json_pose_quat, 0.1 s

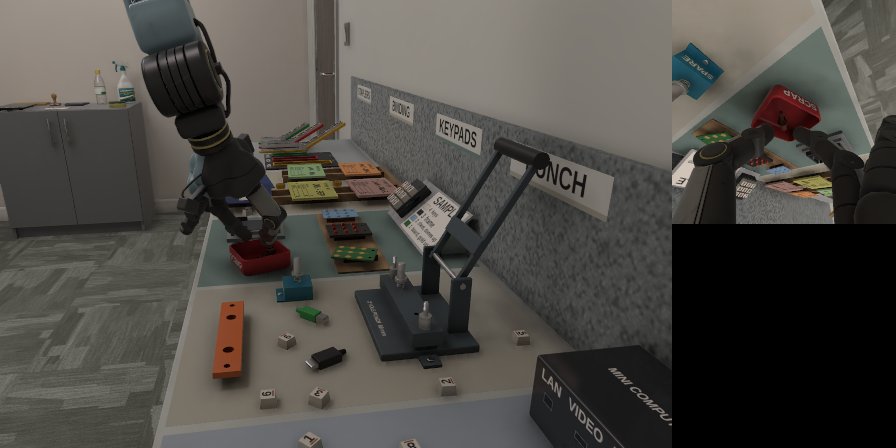R 587 139 60, 26 33 -90, -79 61 -1, 24, tips 0 -25 175, 30 124 158, 0 23 178, -30 123 158. Camera 630 -661 351, 11 94 -33, 99 -12 -1
{"arm": {"position": [0.587, 0.139, 0.060], "rotation": [0.197, -0.432, 0.875, 0.094], "gripper": 0.024, "thumb": [0.000, -0.025, 0.175], "index": [0.030, 0.124, 0.158], "middle": [0.000, 0.023, 0.178], "ring": [-0.030, 0.123, 0.158]}}

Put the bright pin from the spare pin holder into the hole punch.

{"arm": {"position": [0.587, 0.139, 0.063], "rotation": [0.198, -0.432, 0.875, 0.095], "gripper": 0.025, "thumb": [0.000, -0.026, 0.175], "index": [0.030, 0.125, 0.158], "ring": [-0.030, 0.125, 0.156]}}
